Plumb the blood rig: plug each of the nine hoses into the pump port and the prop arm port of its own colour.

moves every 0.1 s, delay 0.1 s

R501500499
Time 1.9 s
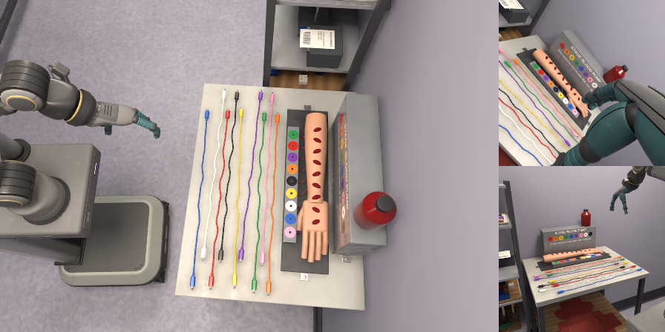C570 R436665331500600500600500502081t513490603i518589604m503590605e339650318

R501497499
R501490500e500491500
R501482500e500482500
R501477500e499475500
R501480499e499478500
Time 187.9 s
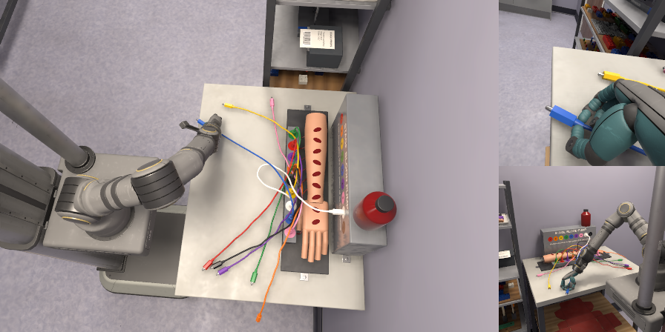C570 R459772387456588520558510581000t514530591i515548591m506536562e451672304

Rt502511494i502491495
R502493498500502500500m500500497
R506480496500504500500i501492496m500500497
R514466494500510498500t501506497i500494498
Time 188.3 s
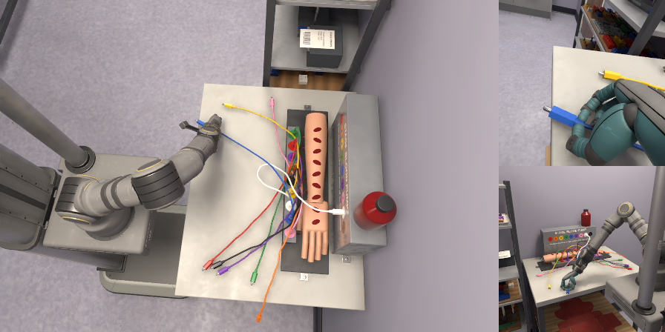C570 R459772387456588520558511581000t515532590i517546590m506536559e451672304

R522457492500518496500t500503498i499497499m500500497
R532452490501528493500t501504498
R542449487501538489500m500500497
R548447484500546487500
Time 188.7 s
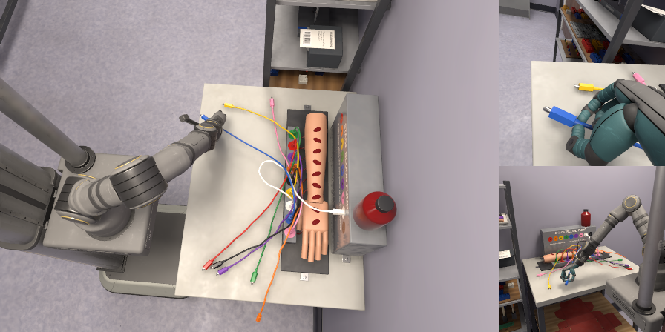C570 R466759386464589527572508569000t514531590i516546591m506537556e442661302

R551445482499550485500t501506497i501495498e443462524
R552444480498552486500t501507497m500501499e445469531
R552445476498554487500t501508496i501493497m500501499e459481525
R550449469499555490500t501509496i501492496
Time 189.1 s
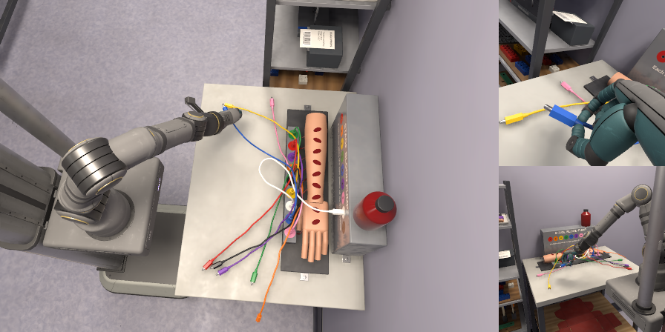C570 R483742381496592538597495522000t514531590i516546591m506537554e425649307

R547455460501556493500t502510495i502491495
R545461452503555495500t502511495
R543465446506555496500
R541470441508553496500i502491495
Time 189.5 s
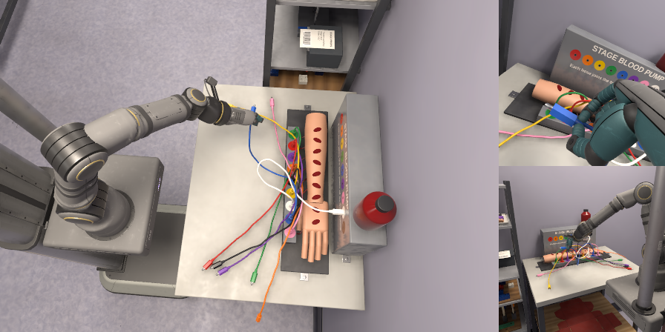C570 R500726369527591531591486461000t514532590i516546591m506538553e419647311

R539474436510552497500
R538480433511548497500
R538486431512545498500
R538495430512538499500
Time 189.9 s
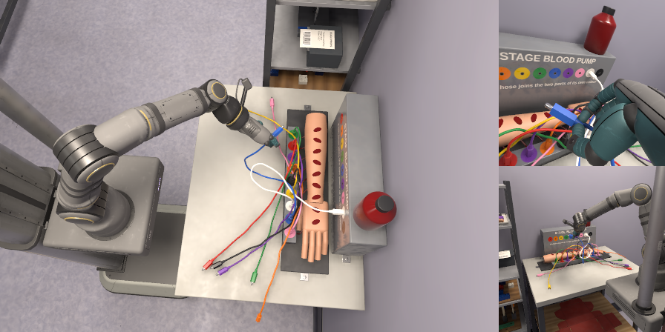C570 R514717348545587518553490416000t514532590i516546591m506538553e424649311

R540504430512532501500
R541512431512526503500
R543517433512522504500
R540518439512519505500
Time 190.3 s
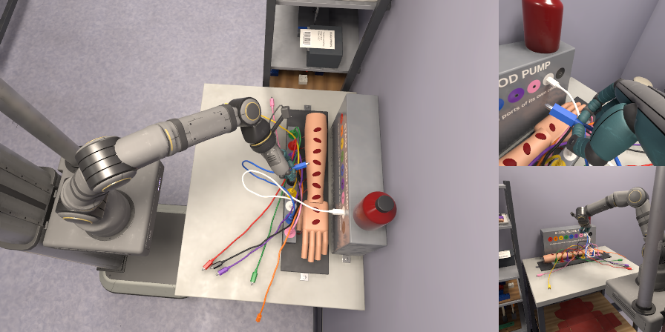C570 R527717326551586511515503401000t514532590i516546591m506538553e433653307

R536517448510516505500
R526513462508511504500
R515508478
R506503491502502500500
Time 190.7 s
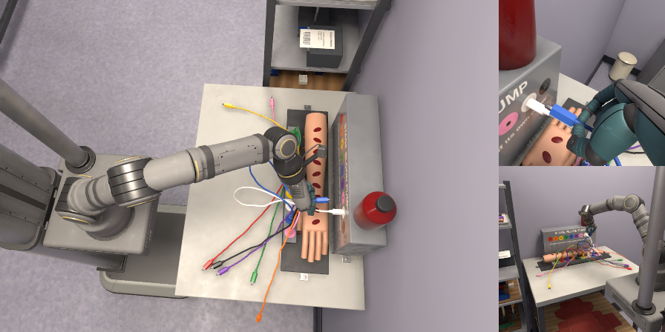C570 R539722307548587511495516401000t514532590i516546591m506538553e443663302

hold
Rt501507496i501493497
Rt501505498i501496498
hold
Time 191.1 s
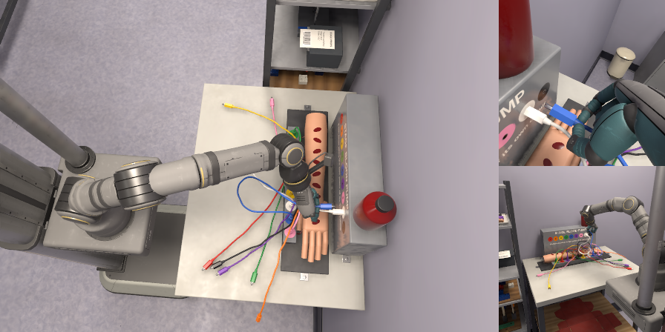C570 R540723305548587512493518402000t514532590i516546591m506538553e445664301

hold
hold
hold
B500505500
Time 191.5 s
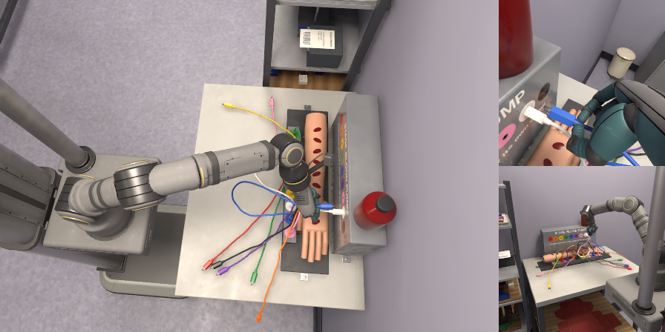C570 R540723305548587512493518402000t514532591i516546591m506538553e444664301

B500518501
B501534502
B501548503
B501555503
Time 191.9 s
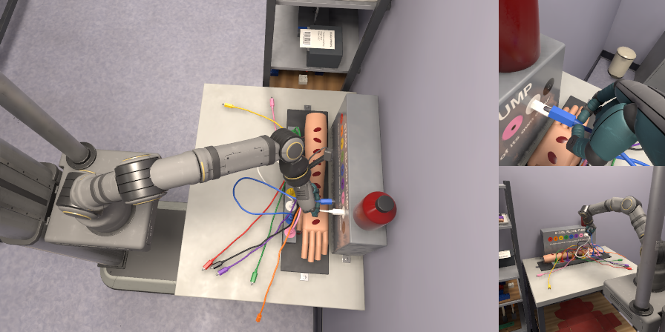C570 R541723311548587513493518402000t514532591i516546591m506538553e445664308

B501553503
B501544503
B500528502
hold
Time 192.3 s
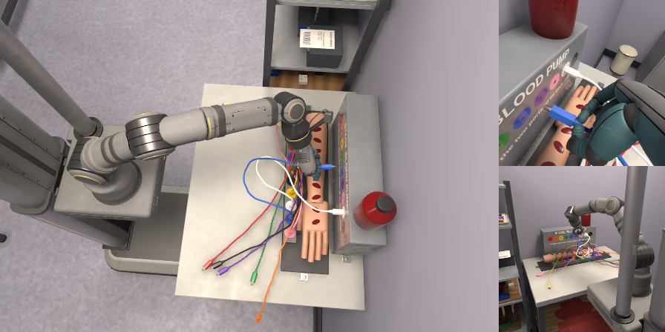C570 R543723334548587512494517402000t514532591i516546591m506538553e447664328

hold
hold
hold
hold
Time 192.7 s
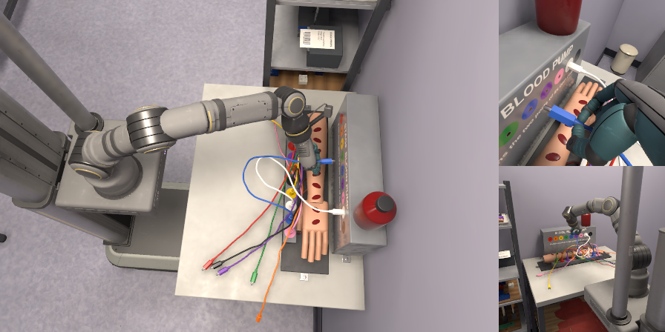C570 R543723336548587513494518402000t514532591i516546591m506538553e447664331

hold
hold
hold
hold
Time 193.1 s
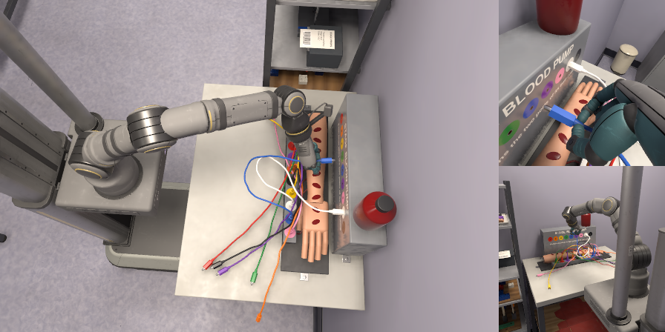C570 R543723336548587513494518402000t514532591i516546591m506538553e447664331

hold
hold
hold
hold
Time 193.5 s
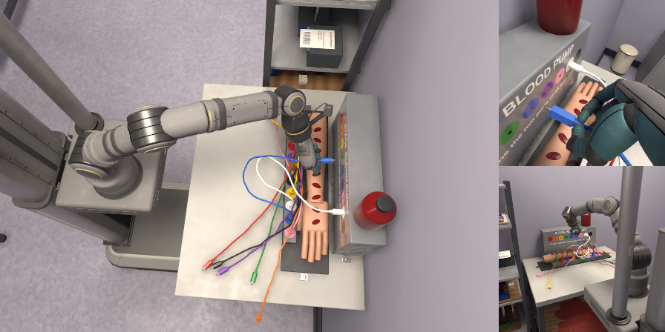C570 R543723336548587513494518402000t514532591i516546591m506538553e447664331

R504510497
R509521495500501500500
R513531493
R514532493
